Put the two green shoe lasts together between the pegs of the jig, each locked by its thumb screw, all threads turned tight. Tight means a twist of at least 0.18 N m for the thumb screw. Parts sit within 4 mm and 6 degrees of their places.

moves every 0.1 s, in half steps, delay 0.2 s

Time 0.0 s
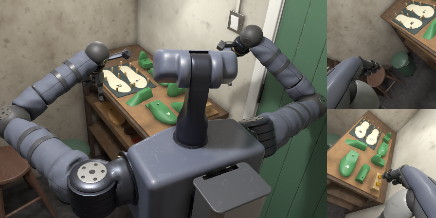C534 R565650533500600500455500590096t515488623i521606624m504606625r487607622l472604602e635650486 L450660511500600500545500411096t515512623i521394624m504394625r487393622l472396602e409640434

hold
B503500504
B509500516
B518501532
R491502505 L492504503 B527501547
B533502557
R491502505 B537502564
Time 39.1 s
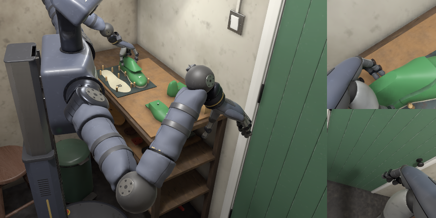C534 R555650447500600500596500527096t515488623i521606624m504606625r487607622l472604602e495650387 L466711671508599490417501444062t515491624i524415625m506415625r490460566l479461560e384617634

hold
hold
Lt500494500i500506500m500505500
hold
Lm500505500
Lt500496500i500505500m500505500
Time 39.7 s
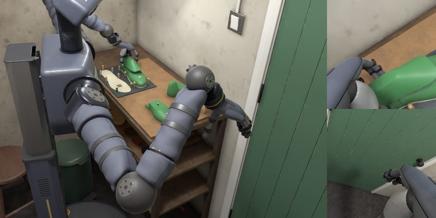C534 R555650447500600500596500527096t515488623i521606624m504606625r487607622l472604602e495650387 L466712671508599490417502445057t515489624i524418625m506417625r490460566l479461560e385617635

Lt500501500i500505500m500505500
Lm500505500
Lt500499500i500500501m499500500
Lt501485499i499505500m500504499r500500499l500500499
Lt502472495i499511498m500510497r500500497l500500497
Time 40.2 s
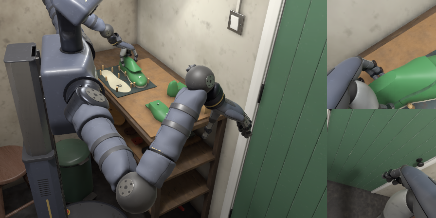C534 R555650447500600500596500527096t515488623i521606624m504606625r487607622l472604602e495650387 L466712671508599490417502445050t515488624i524423625m506423625r490460565l479461560e385617635

Lt503465491i499516496m500515495l501500497
Lr500500497
L501500498t503466491i498518496m499517495r500500497l501499497
L501496498
L499490497t503467491r500500497
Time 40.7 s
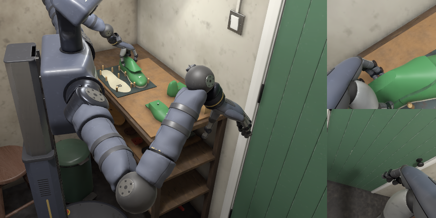C534 R555650447500600500596500527096t515488623i521606624m504606625r487607622l472604602e495650387 L466712671508599490417501444046t515484624i524423625m507423625r490460563l479461557e384617635

L498486499m500516496r500500497l500500498
L498486499
L498488499r500499498l500500498
L500490500
L500492500
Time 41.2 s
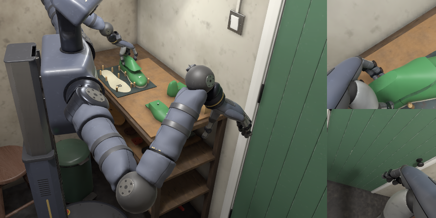C534 R555650447500600500596500527096t515488623i521606624m504606625r487607622l472604602e495650387 L465710670508599490417501445045t515484624i523424625m507424625r491460558l479460553e383616634

Lr499499499l500499499
hold
hold
L497504505505498503500r500499499l500499499
L496508507510498507500
L496510503510498507500
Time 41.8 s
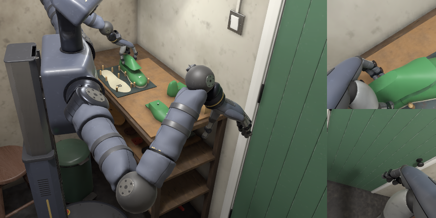C534 R555650447500600500596500527096t515488623i521606624m504606625r487607622l472604602e495650387 L465709670508599490417501445045t515484624i523424625m507424625r490458557l479459552e383616633

L498510504509498504500e521484503
L499510502505498503500e512496504
L500510500e503506504
L498510499e498510504
L498508499e496508503
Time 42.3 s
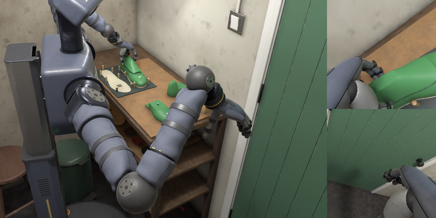C534 R555650447500600500596500527096t515488623i521606624m504606625r487607622l472604602e495650387 L464711672503600498418501443045t515484624i523424625m507424625r490458556l478458551e389611634

L500506500e496508503
L500506500e499508502
Le499506502
hold
hold
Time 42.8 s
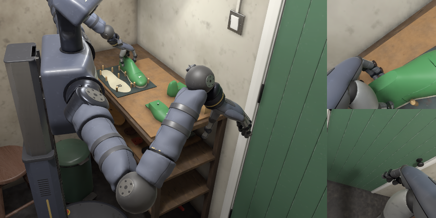C534 R555650447500600500596500527096t515488623i521606624m504606625r487607622l472604602e495650387 L464713672503600498418502443045t515484624i523424625m507424625r490458556l478458551e388613635

L498506499500500500500
hold
hold
L500508500t502474494i499513498m499512497r500499500
Lt501491499i500504499m500504499r500499500
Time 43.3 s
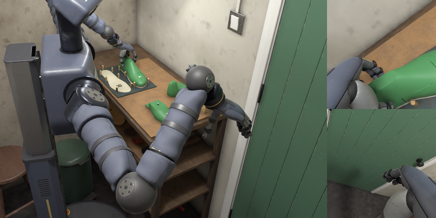C534 R555650447500600500596500527096t515488623i521606624m504606625r487607622l472604602e495650387 L464713672504600498418502443045t515484624i523424625m507424625r490458556l478458551e387614635

Lt500501500i500499500m500499500r500501500
Lt500502500i500498500m500498500r500501500
Lt500503500i500497500m500497500
Lt500503500i500496500m500496500
Lt500507500i500492500m500492500r500502503l501502502
Lt500506500i500495500m500495500r500501508l500502505
Lt500503500r500501508
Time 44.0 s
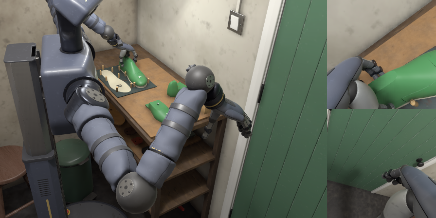C534 R555650447500600500596500527096t515488623i521606624m504606625r487607622l472604602e495650387 L465713672504600498418502443053t515488624i524420625m507420625r490458556l478458551e387614635

Lr499500507
L496504500t500499500r499500506l500499503
L498490499t500499500r499500507
L499474497497502501500t500503500i500495500m500495500r500499507l501500502
L505464489500510500500t500512500i500487500m500487500r500500502
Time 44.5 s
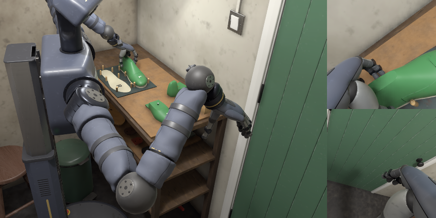C534 R555650447500600500596500527096t515488623i521606624m504606625r487607622l472604602e495650387 L465713672504600499418502443063t515493624i524415625m507415625r490460563l478461556e387614635

L510462480502518501500t500518499i500485501m500481500r501500498l500500501
L512464475500522500500r500500498l500500501
L514468467498528499500i500496500r500500498
L520472450497546501500i500497499r500500498
L529474436500560500500i500497499l500501501
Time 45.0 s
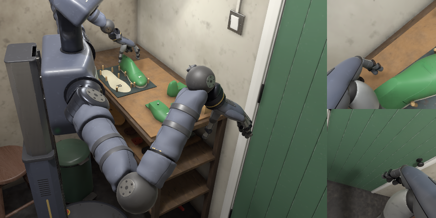C534 R556651447500600500596500527096t515488623i521606624m504606625r487607622l472604602e495650387 L466704668503600499412502452095t515509624i524399626m507398625r490460568l478460558e388606632

L535480428502564501500
L536488426502564501500
L535492430500564500500l501500500e520536523
L534496432500564500500
L534500432500564500500
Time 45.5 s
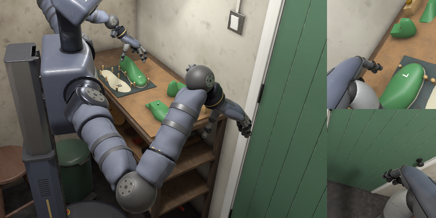C534 R555650447500600500596500527096t515488623i521606624m504606625r487607622l472604602e495650387 L474698651501600498400501504096t515511623i524398625m507395625r490460566l478461560e379622633

L534500432500564500500
L532502431500564500500
L533502429500564500500
L535504430500564500500
L535506430500562500500
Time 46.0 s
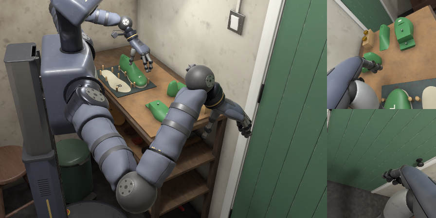C534 R555650447500600500596500527096t515488623i521606624m504606625r487607622l472604602e495650387 L482698634500600498417501556096t515511623i524397625m507395625r490460566l479461560e390632641

L533508429500562500500
L533508429500564500500
L533508429500564500500
L535508430501562498500
L535510430501562498500
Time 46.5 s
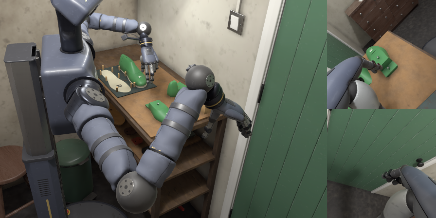C534 R555650447500600500596500527096t515488623i521606624m504606625r487607622l472604602e495650387 L493699612499600499472501596096t515511623i524397625m507395625r490460566l479461560e413647648

L533510429500562500500
L533512429500562500500e611532474
L532512431501564498500e610518467
L532512431501564498500e607518459
L531512433500560500500e603520450
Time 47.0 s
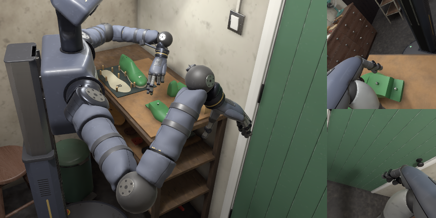C534 R555650447500600500596500527096t515488623i521606624m504606625r487607622l472604602e495650387 L502702593499600500532500595096t515511623i524397625m507395625r490460566l479461560e443660645

L528510438500554500500e587516449
L523508449498544499500
L516508463498532499500
L510506476500522500500e533492478
hold
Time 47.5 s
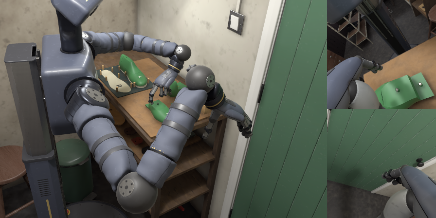C534 R555650447500600500596500527096t515488623i521606624m504606625r487607622l472604602e495650387 L511705575500600500577500564096t515511623i524397625m507395625r490460566l479461560e469664632

hold
hold
L500516500
L500532500
L500550500
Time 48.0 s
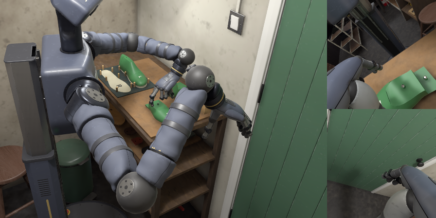C534 R555650447500600500596500527096t515488623i521606624m504606625r487607622l472604602e495650387 L512706572500600500583500556096t515511623i524397625m507395625r490460566l479461560e473663629

L500562500501500498500t500493501i500502500m500504500
L498558499t500492501i500503500m500505500
L499546502m500505500
L500532500t500496500i500499499m500505500
L500518500i500497498m500505500
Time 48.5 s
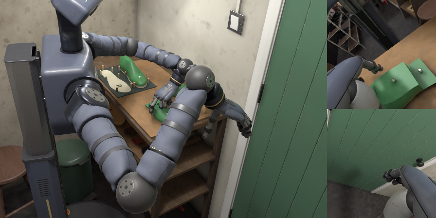C534 R555650447500600500596500527096t515488623i521606624m504606625r487607622l472604602e495650387 L512719572500600500583500556090t515505624i523402627m507398625r490460566l479461560e472669628

Lt500494501i500495499m500503501
L500502500t500481501i500502500m500507500r500500498l500500498
Lt501468500i500509502m500513500r500500497
Lt501467499i499513502m499516499l501500497
Lt502467498i499514502m499518499r500500497
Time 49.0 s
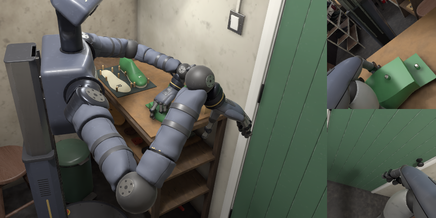C534 R555650447500600500596500527096t515488623i521606624m504606625r487607622l472604602e495650387 L512724572500600500583500556083t515501625i523403627m507404625r490460566l479461559e471671627

Lr500500497l501499497
hold
Lt501468497r500500497l500500498
Ll500500498
L499500502r500499497l500500498
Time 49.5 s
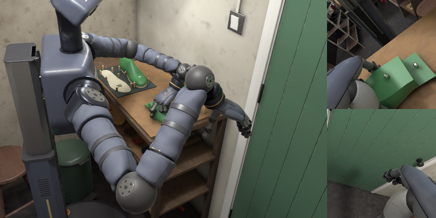C534 R555650447500600500596500527096t515488623i521606624m504606625r487607622l472604602e495650387 L512724572500600501583499556079t515498625i523405627m506404625r490460561l479460555e471671627

L499490502
L497480505t500468498r500499498l500499498
L483470521
L464466538i500512501r499499498e461474539
L444464559
L430468579
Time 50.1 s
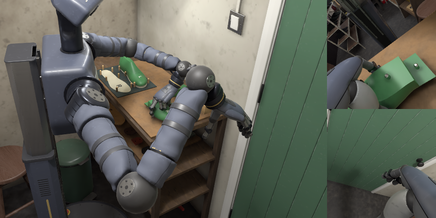C534 R555650447500600500596500527096t515488623i521606624m504606625r487607622l472604602e495650387 L511721573500600500583500556079t515498625i523405627m506404625r490459558l479460552e469670629

L422474586
L418480589500502500500
L418484589
L420484590
L418488589
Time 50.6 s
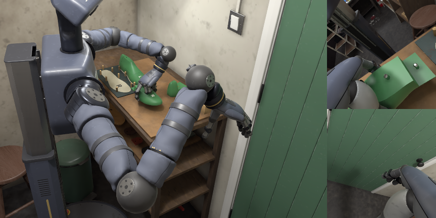C534 R555650447500600500596500527096t515488623i521606624m504606625r487607622l472604602e495650387 L491713595501600500583499556078t515498625i523407627m506404625r490458556l478459551e446661643

L418490589
L418492589499502502500
L421496588
L429502581
L438506567
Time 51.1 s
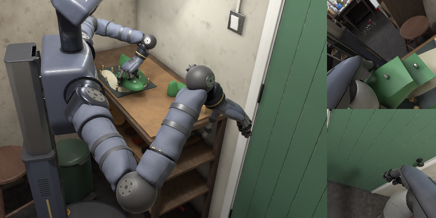C534 R555650447500600500596500527096t515488623i521606624m504606625r487607622l472604602e495650387 L468710620501600499583500555078t515498625i523407627m506404625r490458556l478459551e417650648

L456510548
L473514531
L488508514502502501500
hold
hold
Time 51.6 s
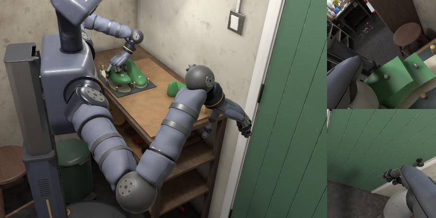C534 R555650447500600500596500527096t515488623i521606624m504606625r487607622l472604602e495650387 L454713636501600499583500555078t515498625i523407627m506404625r490458556l478459551e403642646

hold
hold
L500510500502498496500
L500520500503498495500
L500524500
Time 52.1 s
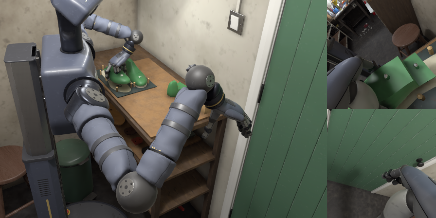C534 R555650447500600500596500527096t515488623i521606624m504606625r487607622l472604602e495650387 L453713637500600500584500554078t515498625i523407627m506404625r490458556l478459551e403641646

L500524500
L500522500
L501518498
L501512498
L500508500
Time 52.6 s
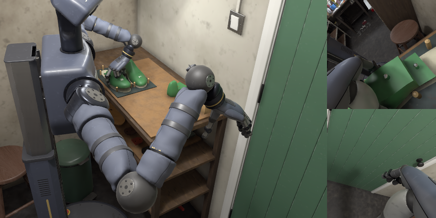C534 R555650447500600500596500527096t515488623i521606624m504606625r487607622l472604602e495650387 L453720637502600501583497555078t515498625i523407627m506404625r490458556l478459551e403642646

L500506500
L500506500
hold
L500506500
hold
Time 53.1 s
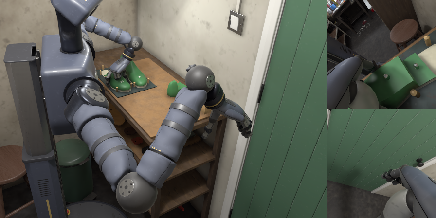C534 R555650447500600500596500527096t515488623i521606624m504606625r487607622l472604602e495650387 L453723637502600501583498555078t515498625i523407627m506404625r490458556l478459551e405643647

hold
L498508499t500484500i500505501m500509500r500499500
Lt500499500i500501500m500501500r500500499
Lt500501500i500498500m500498500r500501500
Lt500502500i500497499m500497500r500501500
Lt500502500i500495499m500496500
Lt500502500m500495500r500499500
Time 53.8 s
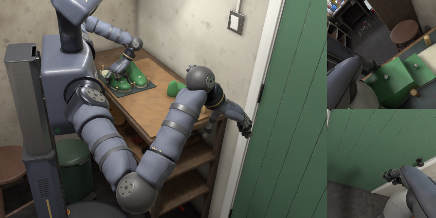C534 R555650447500600500596500527096t515488623i521606624m504606625r487607622l472604602e495650387 L453723637501600500583499555081t515501625i523406627m506403625r490458556l478459551e405644647

Lt500502501m500494501
Li500498500m500493501
Lm500492501
hold
Li500501500m499492500
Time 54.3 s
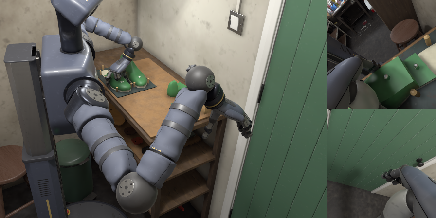C534 R555650447500600500596500527096t515488623i521606624m504606625r487607622l472604602e495650387 L453723637502600500583499555088t515504625i523401626m506402625r490458556l478459551e405644647

Lm499492500
L498496499m499492500
L498478499
L508454497501496498500t500495499i500505499m501510500r500502510l500502508
L521434490501490498500t500492499i500509499m501512500
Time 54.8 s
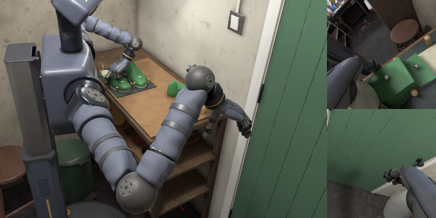C534 R555650447500600500596500527096t515488623i521606624m504606625r487607622l472604602e495650387 L453722637502600500583498555092t515504625i523402626m506393625r490458556l478459551e405643647

L544430479500476500500t500492499i500508499m501511500r500501508
L572440467500460500500t500491500i500510500m500512500
L593454457500448500500t500489500i500511500m500512500
L602466452499444502500t500488500i500511500m500512500
L604476451499442502500t500490500i500511500m500512500e565520508
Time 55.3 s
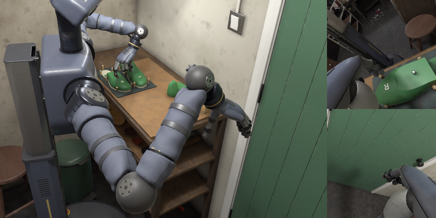C534 R555650447500600500596500527096t515488623i521606624m504606625r487607622l472604602e495650387 L465705631502600502568497573067t515493625i523414626m506409626r490460566l478461559e407644647

L604482451500440500500t500492500i500505500m500512500
L604484451498440499500t500498500i500504500m500505500
L605490449498440499500t500498500m500504500
L607494450499440497500t500498499i500503499m500502499
L607498450499440497500t501492499i500505499m500505499r500500498l501500499
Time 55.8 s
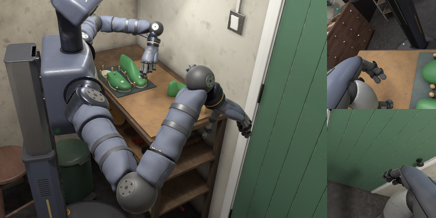C534 R555650447500600500596500527096t515488623i521606624m504606625r487607622l472604602e496650387 L491699619500600502524498597041t515481625i523425626m506425626r490460566l478461559e424650649

L607498450501440498500t500499500i501500500m500501500r500499500l501500501
L607500450501440498500r500500501
L607502450499440497500r500500501l500500501
L607502450499440497500i500499500e563506482
L606504452501440498500e566496479
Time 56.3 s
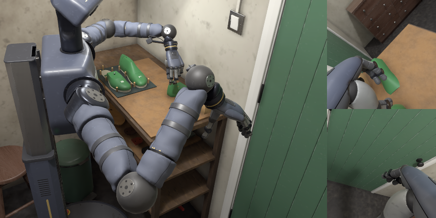C534 R555650447500600500596500527096t515488623i521606624m504606625r487607622l472604602e496650387 L524698604499600501462499593037t515479624i524427625m506427625r490460566l479461560e441655646

L606506452501440498500e571498473
L601508454501442498500
L590508457501448498500
L573506465502458496500
L553506475502470496500
